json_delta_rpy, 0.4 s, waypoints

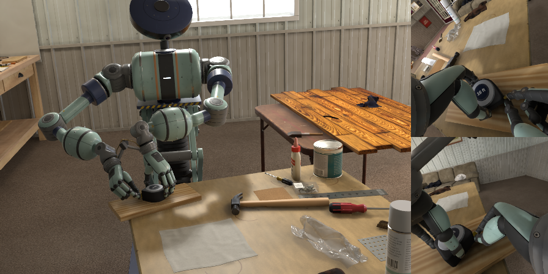R 602 -131 740, 20 68 -71, 96 -28 1, 0, tips 14 38 125, 17 52 125, 6 43 72, -10 41 63. L 581 -64 748, -11 -13 -99, -63 -76 17, 67, tips 18 -8 124, 21 -90 125, 4 -89 125, -12 -83 122. Camera 2137 18 1411, -95 6 -30, 8 99 -6

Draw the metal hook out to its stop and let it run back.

{"right": {"position": {"x": 29.0, "y": -26.8, "z": 1.1}, "rotation": {"roll": 0.0, "pitch": -0.1, "yaw": -0.2}, "grip": 0.01, "thumb": {"thumb_x": 1.7, "thumb_y": 10.3, "thumb_z": -3.0}, "index": {"index_x": 1.0, "index_y": -3.9, "index_z": -1.9}, "middle": {"middle_x": 0.0, "middle_y": 0.1, "middle_z": -4.9}, "ring": {"ring_x": 0.0, "ring_y": 0.0, "ring_z": -4.9}}, "left": {"position": {"x": -1.2, "y": -1.1, "z": -1.3}, "rotation": {"roll": -0.2, "pitch": 0.2, "yaw": -0.3}, "grip": 0.54, "thumb": {"thumb_x": -1.7, "thumb_y": -29.8, "thumb_z": -4.5}, "index": {"index_x": -0.2, "index_y": 19.6, "index_z": -0.9}, "middle": {"middle_x": 0.5, "middle_y": 12.4, "middle_z": -1.3}, "ring": {"ring_x": 0.0, "ring_y": -0.7, "ring_z": 0.0}}}
